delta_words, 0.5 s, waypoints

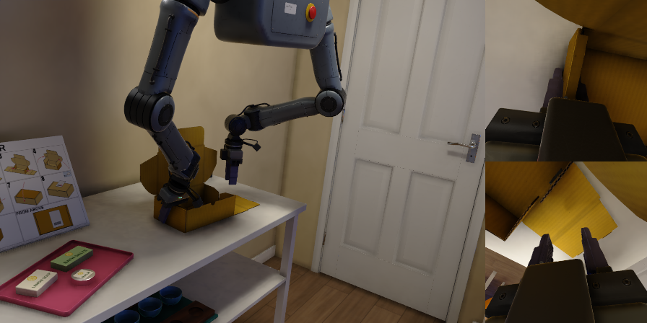R 1 504 1583, 0 100 0, -28 0 96, 44. L -206 589 1369, -30 92 25, 64 0 77, 13. Base. Camera 610, 2 26 96, 100 -9 0

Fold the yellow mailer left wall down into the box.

R right 59 down 24 away 72 tipaway 1 cw 38 open 7 L left 2 down 5 near 2 tipaway 1 tipleft 2 close 6 B500500500
